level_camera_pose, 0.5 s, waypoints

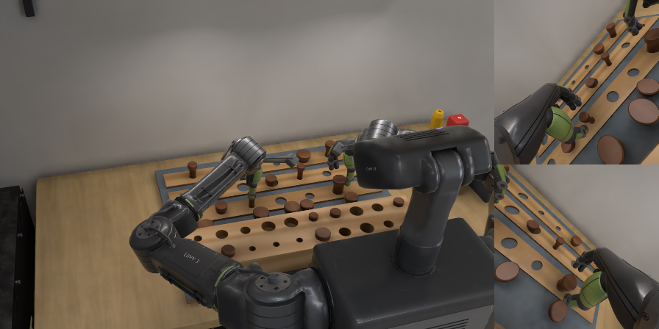R 281 947 1188, -1 100 3, -40 -3 92, 55, tips 15 12 125, 23 82 126, 7 82 125, -10 40 66, -22 39 59. L 40 948 1119, -1 100 3, -3 3 -100, 39, tips 15 -20 124, 24 -74 125, 6 -74 125, -10 -40 66, -22 -39 60. Base. Camera 1035, 2 61 79, 100 -3 0
R570737547499600503460497592055t500500500i500500500m500500500r500500500l500500500 L510737530499600503497503400039t500500500i500500500m500500500r500500500l500500500 B500500500

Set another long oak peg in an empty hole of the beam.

R570741547499600503460497592031t500512500i500488500m500488500r500500499l501500500 L510741530499600503497503400015t500487500i500512500m500512500 B499500500
